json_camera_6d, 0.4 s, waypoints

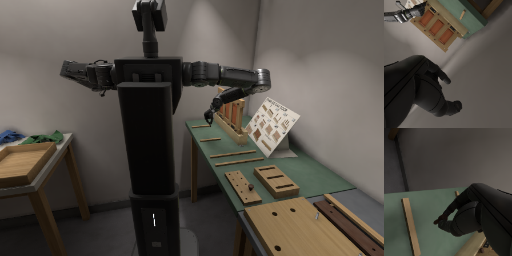R 121 -37 1357, 19 84 50, -75 -21 63, 1, tips 12 31 104, 13 52 105, 6 37 53, -9 36 47, -18 35 43. L -503 -312 1502, 35 -36 86, -92 -30 25, 22, tips 12 -15 104, 13 -63 105, 6 -36 62, -8 -34 55, -17 -32 50. Base. Camera 640, 0 -92 -39
{"right": {"position": [0.121, -0.037, 1.357], "rotation": [-0.635, 0.495, -0.592, -0.749, -0.206, 0.630], "gripper": 0.001, "thumb": [0.012, 0.031, 0.104], "index": [0.013, 0.052, 0.105], "middle": [0.006, 0.037, 0.053], "ring": [-0.009, 0.036, 0.047], "little": [-0.018, 0.035, 0.043]}, "left": {"position": [-0.503, -0.312, 1.502], "rotation": [-0.168, 0.884, 0.437, -0.922, -0.298, 0.248], "gripper": 0.022, "thumb": [0.012, -0.015, 0.104], "index": [0.013, -0.063, 0.105], "middle": [0.006, -0.036, 0.062], "ring": [-0.008, -0.034, 0.055], "little": [-0.017, -0.032, 0.050]}, "base": [0.000, 0.000, 0.000]}

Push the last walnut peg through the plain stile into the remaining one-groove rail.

{"right": {"position": [0.135, -0.104, 1.459], "rotation": [-0.427, 0.850, -0.307, -0.715, -0.109, 0.691], "gripper": 0.000, "thumb": [0.013, 0.042, 0.100], "index": [0.014, 0.041, 0.101], "middle": [0.006, 0.037, 0.053], "ring": [-0.009, 0.036, 0.046], "little": [-0.018, 0.035, 0.043]}, "left": {"position": [-0.503, -0.312, 1.502], "rotation": [-0.167, 0.884, 0.438, -0.922, -0.297, 0.249], "gripper": 0.022, "thumb": [0.013, -0.015, 0.104], "index": [0.012, -0.064, 0.105], "middle": [0.006, -0.036, 0.062], "ring": [-0.008, -0.034, 0.055], "little": [-0.017, -0.032, 0.050]}, "base": [0.000, 0.000, 0.000]}
